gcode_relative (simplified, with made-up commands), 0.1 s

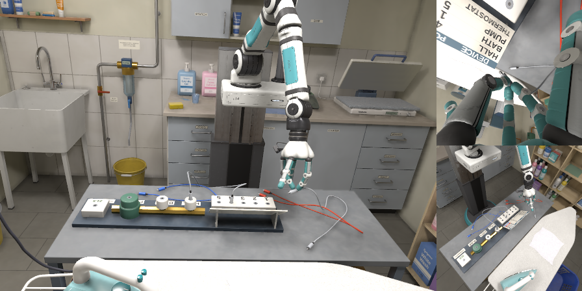R 620 130 172, 38 2 -93, 35 92 16, 6, tips 0 -11 147, 113 -37 129, 7 8 147, -7 9 147, -109 -36 132. Base. Camera 1527 -186 706, -91 5 -40, 3 100 6

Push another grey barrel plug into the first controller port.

G91 G1 X-3.5 Y-2.1 Z1.1 A2.7 B-0.7 C-2.7 S0.0
